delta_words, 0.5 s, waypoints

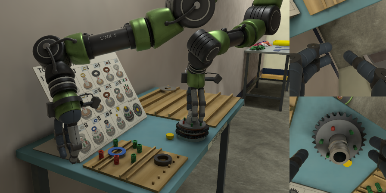R 161 305 872, -2 100 -1, 7 -1 -100, 96, tips 0 -57 145, 12 57 147, -12 57 147. L -176 311 590, 0 100 0, 55 0 -83, 18, tips 0 18 145, 12 -17 147, -12 -17 147. Base. Camera 392, 0 28 96, 100 0 0

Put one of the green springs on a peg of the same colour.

R left 9 up 46 away 111 tipnear 2 cw 7 tipleft 5 close 1t500499500i500499500m500500500 L right 48 down 7 away 32 open 1t500500500i500500500m500500500 B500500500
